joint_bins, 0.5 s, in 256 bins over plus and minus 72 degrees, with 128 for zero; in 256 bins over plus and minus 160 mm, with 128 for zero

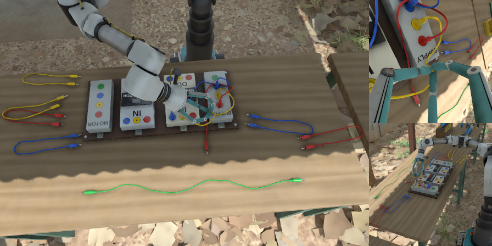R joints 91 44 -82 90 120 -65 -1, 654 -52 105, -3 69 -72, 76 48 43, 2, tips 0 -3 198, 10 2 197, -2 7 197. Torso joints 278. Base. Camera 1069 -156 876, -44 2 -90, 8 100 -2

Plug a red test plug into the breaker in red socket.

140 99 115 118 105 105 102 7 128 128 128 128 128 128 128 128 128 128 128 128 128
